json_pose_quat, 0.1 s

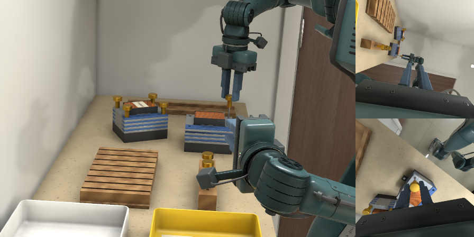R 289 -310 129, 2 0 -100, -61 79 -1, 24. L 410 212 219, 9 -100 1, 1 1 100, 17. Base. Camera 646 1118 553, -15 -94 -32, -99 14 5
{"right": {"position": [0.289, -0.310, 0.129], "rotation": [0.008, -0.325, 0.946, -0.003], "gripper": 0.024}, "left": {"position": [0.410, 0.212, 0.219], "rotation": [0.709, 0.704, 0.037, 0.029], "gripper": 0.017}, "base": [0.000, 0.000, 0.000]}

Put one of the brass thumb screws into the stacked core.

{"right": {"position": [0.289, -0.309, 0.127], "rotation": [0.009, -0.325, 0.946, -0.002], "gripper": 0.014}}
